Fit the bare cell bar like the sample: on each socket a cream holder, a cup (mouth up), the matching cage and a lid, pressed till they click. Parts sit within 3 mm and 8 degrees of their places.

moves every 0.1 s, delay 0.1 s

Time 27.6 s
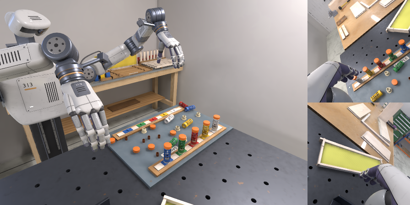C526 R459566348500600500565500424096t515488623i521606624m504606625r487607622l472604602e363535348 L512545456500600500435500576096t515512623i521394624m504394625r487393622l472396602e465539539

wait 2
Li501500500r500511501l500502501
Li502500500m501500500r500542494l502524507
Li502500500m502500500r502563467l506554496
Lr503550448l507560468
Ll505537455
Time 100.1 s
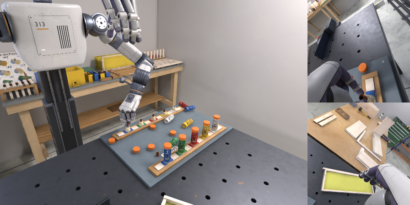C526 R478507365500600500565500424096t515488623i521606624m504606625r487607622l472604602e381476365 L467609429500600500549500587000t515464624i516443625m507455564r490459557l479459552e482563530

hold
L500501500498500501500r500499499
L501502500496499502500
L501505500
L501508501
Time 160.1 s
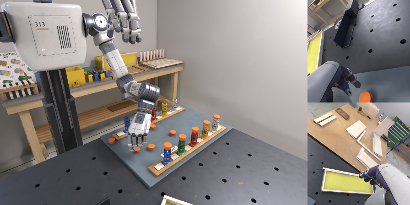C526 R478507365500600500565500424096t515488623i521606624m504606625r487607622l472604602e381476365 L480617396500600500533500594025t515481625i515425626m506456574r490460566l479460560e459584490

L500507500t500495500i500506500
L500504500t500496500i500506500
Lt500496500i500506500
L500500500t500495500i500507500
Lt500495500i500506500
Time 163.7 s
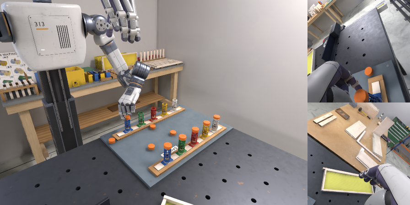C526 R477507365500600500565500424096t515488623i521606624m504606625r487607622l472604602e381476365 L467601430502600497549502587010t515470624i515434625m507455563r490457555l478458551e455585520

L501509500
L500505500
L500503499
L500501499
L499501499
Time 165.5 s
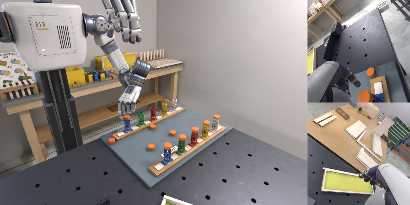C526 R478507365500600500565500424096t515488623i521606624m504606625r487607622l472604602e382476365 L468598429502600498547501588029t515483624i515422626m507457570r490459560l478460554e457585518

L540505458501485501500r500500502l500500502e511499460
L542507455501482501500m500500501e510496460
L541512457501482500500r500500502l500500502e507496463
L537518461500483500500r500500502
L526526472500486500500l501500502
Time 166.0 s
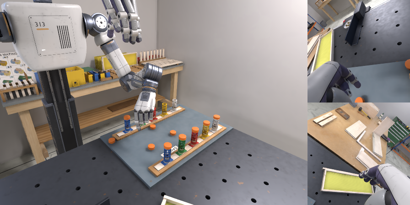C526 R478507365500600500565500424096t515488623i521606624m504606625r487607622l472604602e382476365 L487601409500600500524500597027t515483624i515424626m507457574r490459564l478461558e462583499

L517531482500490500500r500501501
L509530492500494499500
L503524498
L500513501
hold
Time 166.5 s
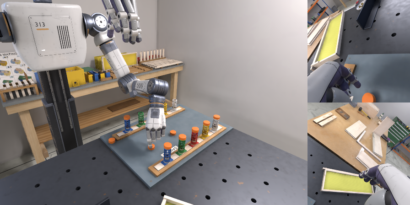C526 R478507365500600500565500424096t515488623i521606624m504606625r487607622l472604602e382476365 L495614401500600500509500600027t515483624i515424626m507457574r490460566l479461560e461584493

L500500500
hold
hold
L500506500500499500500t500495501i500505500
L500511500
L500511500500499501500i500506500
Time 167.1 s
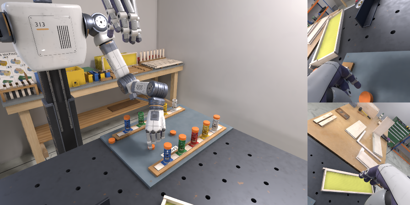C526 R478507365500600500565500424096t515488623i521606624m504606625r487607622l472604602e382476365 L495617401501600500508500600024t515480625i515427626m507457574r490460566l479461560e460584494

L501507500t500495500i500506500
L500504500t500494500i500506500
Lt500494500i500506500
Lt500494500i500506500
Lt501491497i501510497l500500499
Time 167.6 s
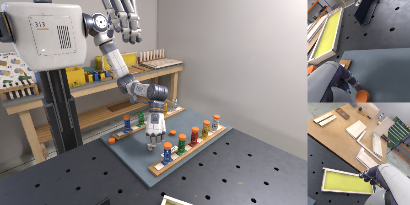C526 R478507365500600500565500424096t515488623i521606624m504606625r487607622l472604602e382476365 L495619401500600500507500600014t515474625i515434626m507457574r490460566l479461560e459585494

Lt502474491i504525490m500500498r500499498l500500498
L500499500t505460481i508538480m500500497r500500497l500500497
L500488501t505457479i508540478m500500497r500500497
L500475503500501500500t505457478i508540477m500500497r500500497l501499497
L497462513500502500500i509541477m500500497r500500497
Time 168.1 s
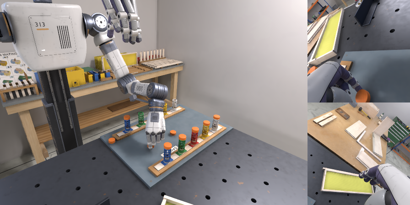C526 R478507365500600500565500424096t515488623i521606624m504606625r487607622l472604602e381476365 L495616401500600500507500600010t515471624i515436625m507457571r490460563l479461557e460584494

L492456526500502500500t505458479m500500497r500500497l501499498e505499515
L487462542500503500500t505460480m500500497r500500497l500500498e499502529
L483473554500504500500e495504542
L482484560500504500500i509543476m500500497r500499497l500500498e491503551
L482491559501503501500e487501552
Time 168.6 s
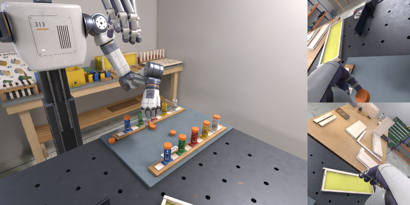C526 R478507365500600500565500424096t515488623i521606624m504606625r487607622l472604602e381476365 L489599419501600499512501599010t515470624i515435625m507456566r491460559l479460553e461585505

L484495553501503501500e486498548
L487497544m500499498r499499499l500499499e486497540
L491502530
L494506517
L498506507r500498499l500499499
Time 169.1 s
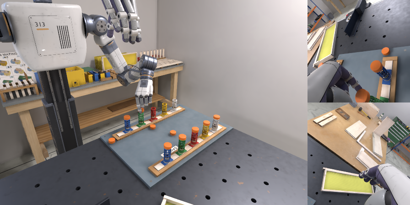C526 R478507365500600500565500424096t515488623i521606624m504606625r487607622l472604602e381476365 L482597441500600499516500599010t515470624i515435625m507456563r490458556l478459552e453584527

hold
hold
L500500500500501500500
hold
hold
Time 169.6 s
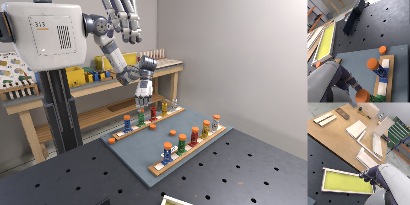C526 R478507365500600500565500424096t515488623i521606624m504606625r487607622l472604602e381476365 L482598443500600500516500599010t515470624i515435625m507455563r490457556l478458551e452584529

L500501501499500500500
L501502502498500500500
L500504502
L500506501
L500506500
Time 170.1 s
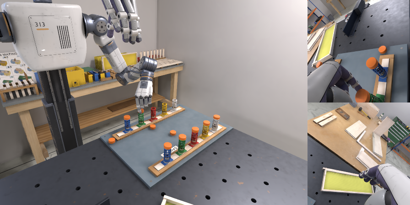C526 R478507365500600500565500424096t515488623i521606624m504606625r487607622l472604602e382476365 L482599443500600498516502599010t515470624i515435625m507455563r490457556l478458551e451584530

L500505500
L500506500
L501508501
L501511502
L501514502500500501500
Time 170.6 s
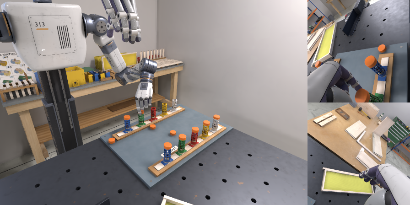C526 R477507365500600500565500424096t515488623i521606624m504606625r487607622l472604602e382476365 L482601443501600497516503599010t515470624i515434625m507455563r490457556l478458551e450584531

L501515502t506460479i509543477
L501514501
L501509500
L500505500
L500502499
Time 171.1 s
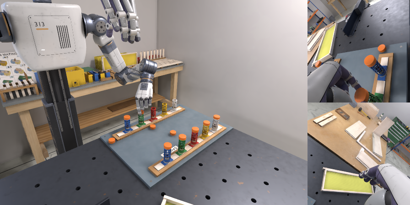C526 R477507365500600500565500424096t515488623i521606624m504606625r487607622l472604602e382476365 L482601443500600496517504599009t515468623i515433625m507455563r490457556l478458551e449584532

L500500499
hold
hold
L499500500500499500500t504469487i507535486
L500500500t501489497i502513497
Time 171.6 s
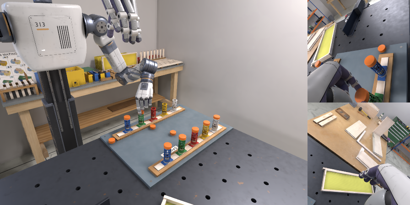C526 R478507365500600500565500424096t515488623i521606624m504606625r487607622l472604602e382476365 L482601443500600497517503599009t515469623i515433625m507455563r490457556l478458551e450584531

Lt500501500i500499500
Lt500502500i500496500
Lt500504500i500495500
L501499500t500513500i500489500m500501505r500502504l500502504
L503493499500499500500i500493500m500501506l500501503
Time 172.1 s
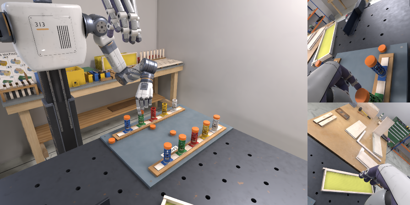C526 R478507365500600500565500424096t515488623i521606624m504606625r487607622l472604602e382476365 L482601443500600497516503599016t514473624i515428626m507456563r490457556l478458551e450584531

L508489496500497500500t501507501i501498500m499500507r500502507l501502505
L522496490500492500500m499500506r500501504l500500503e508502484
L538507483501485500500m500500505r500500504l500500503e509504476
L549514478501479500500m500500503r500500502l500500502e509505470
L553515476501475500500r500500502e509504467
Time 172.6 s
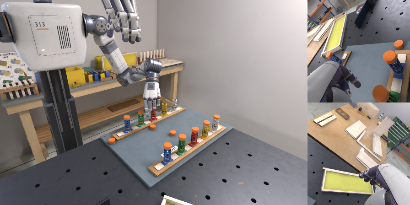C526 R477507365500600500565500424096t515488623i521606624m504606625r487607622l472604602e382476365 L493600439500600498501502600028t515483625i515424626m506457573r490459563l478460557e453585526

L552515476501474500500r500500502l500500501e508503465
L548515477501475499500
L540518481501480499500r500501501l501500501
L530520486501486499500
L517521493501492499500
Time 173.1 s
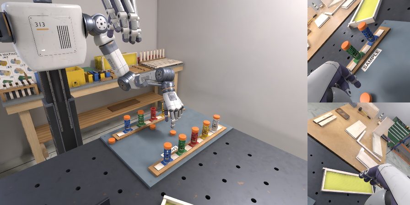C526 R478507365500600500565500424096t515488623i521606624m504606625r487607622l472604602e382476365 L517609428499600500462500592028t515483625i515424626m506456574r490460566l478460559e458586509

L506520497l500501501
L500513500500499500500
hold
hold
hold
L501506500499500499500t500494500i500506500
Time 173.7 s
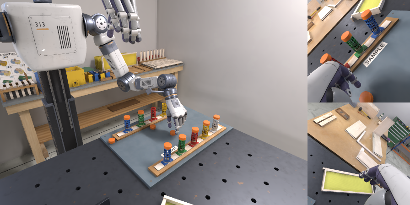C526 R478507365500600500565500424096t515488623i521606624m504606625r487607622l472604602e382476365 L520615427500600501457499590028t515483625i515424626m506456574r490460566l479461560e458586507

L501511500
L500512500t500494500i500506500
L500507500t500494500i500506500
L500504500t500495500i500506500
Lt500494500i500506500
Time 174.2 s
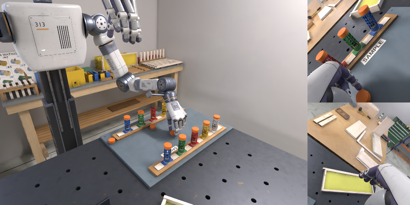C526 R478507365500600500565500424096t515488623i521606624m504606625r487607622l472604602e382476365 L521619427501600500457501590017t515476625i516431626m506456574r490460566l479461560e456587507

Lt500498499i500502499
Lt501483494i502517494m500500499r500499499l500500499
Lt503467487i505532486m500500497r500500497l501500497
L500498500t505457479i508541478
L500488500m500500497r500500497l501499497
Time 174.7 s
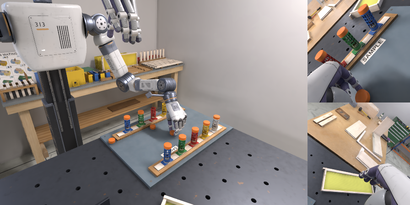C526 R478507365500600500565500424096t515488623i521606624m504606625r487607622l472604602e382476365 L521619427501600500457501590011t515472624i516435625m506456573r490460565l479461558e456587507

L500475503500499500500m500500497r500500497l501500497
L498462513500498500500m500500497r500500497l500500498
L496456526500497500500m500500497r500500497l500500498e503497514
L493462542500497500500e496499526
L490473554500497501500m500500497r500499497l500499498
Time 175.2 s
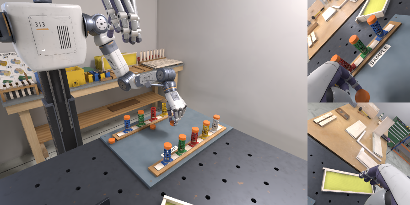C526 R478507365500600500565500424096t515488623i521606624m504606625r487607622l472604602e381476365 L520606432501600500455501589010t515471624i515435625m506456568r490460560l479461554e458586510

L489484561500497501500
L489491560500497501500m500500497l500499498
L490495553501497500500m500499498r499499499
L492497544501498500500e480497528
L495501529
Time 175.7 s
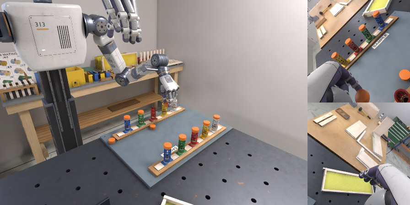C526 R478507365500600500565500424096t515488623i521606624m504606625r487607622l472604602e382476365 L514597460501600499450501587010t515471624i515435625m506456564r490459557l478459552e449585531

L497506518m500500499r500498499l500499499
hold
L500503502
hold
hold
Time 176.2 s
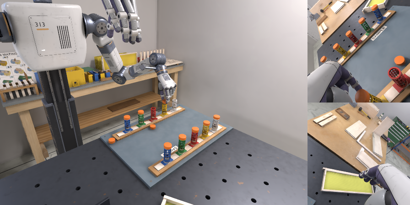C526 R478507365500600500565500424096t515488623i521606624m504606625r487607622l472604602e381476365 L512598469501600500449501586011t515471624i515435625m506455563r490457556l478458551e444584536

hold
L500500501
L499502501499500501500
L499504501
L499506500
L500506500
L500506500
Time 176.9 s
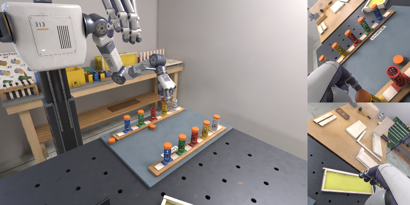C526 R478507365500600500565500424096t515488623i521606624m504606625r487607622l472604602e382476365 L512600469500600499449501586011t515471624i515435625m506455563r490457556l478458550e443584536

L500506500
L500508501
L500512501
L501515502
L501516502
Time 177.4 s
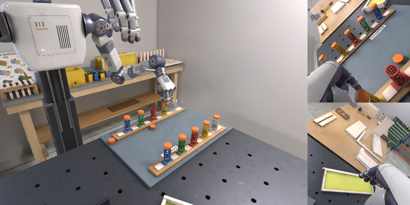C526 R477507365500600500565500424096t515488623i521606624m504606625r487607622l472604602e382476365 L512601469501600498449502586010t515470624i515434625m506455563r490457556l478458550e442584536

L501515501
L501511500
L501506500
L501503499
L501501499
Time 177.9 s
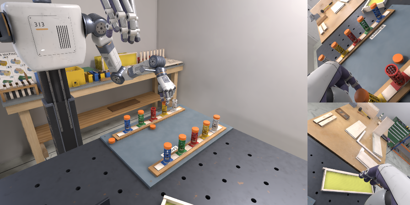C526 R477507365500600500565500424096t515488623i521606624m504606625r487607622l472604602e381476365 L512601469501600498449502586010t515470624i515434625m506455563r490457556l478458550e441584537

L500501499
hold
L500501500
hold
hold
hold
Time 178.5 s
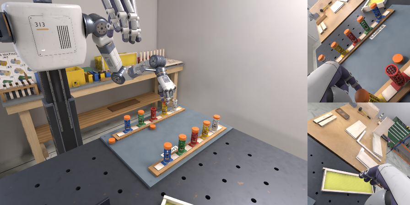C526 R478507365500600500565500424096t515488623i521606624m504606625r487607622l472604602e381476365 L512601469500600499449501586010t515470624i515434625m506455563r490457556l478458550e442584537

hold
hold
hold
hold
hold
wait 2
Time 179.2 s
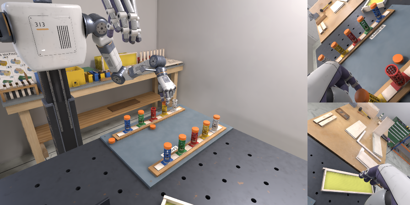C526 R478507365500600500565500424096t515488623i521606624m504606625r487607622l472604602e382476365 L512601469500600499449501586010t515470624i515434625m506455563r490457556l478458550e442584537

hold
hold
hold
Lt504467485i507535484
L500500500500501500500t501487496i502514496
Lt500501500i500499500
